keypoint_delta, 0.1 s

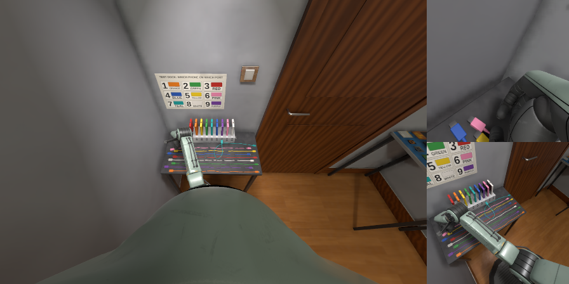R -265 827 551, -20 97 -15, -37 7 93, 5, tips 22 39 129, 24 74 130, 8 53 85, -13 49 78. Base. Camera 1644, 0 82 58, 100 0 0

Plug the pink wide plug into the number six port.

R504496500502500494497501504t500496499i500503500m500500503r500500502 B500500500
